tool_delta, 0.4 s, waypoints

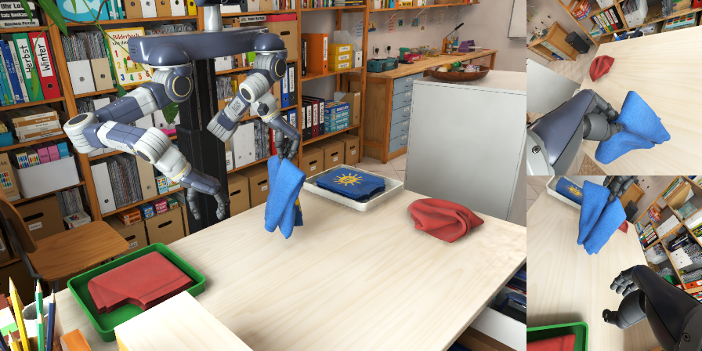R -171 495 954, 0 100 0, 97 0 23, 41, tips 15 19 125, 21 75 126, 4 74 125, -13 75 122, -28 77 109. L 45 432 1158, -15 99 0, -99 -15 -1, 0, tips 16 -40 125, 21 -53 126, 2 -48 126, -12 -47 122, -28 -49 109. Base. Camera 717, -2 38 92, 100 5 0

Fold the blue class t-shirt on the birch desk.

R500500500500500500499t500499499i500500500m500500500r500500500l500500500 L496471481509498524500t503465482i498520491m503511494l500499500 B500500500
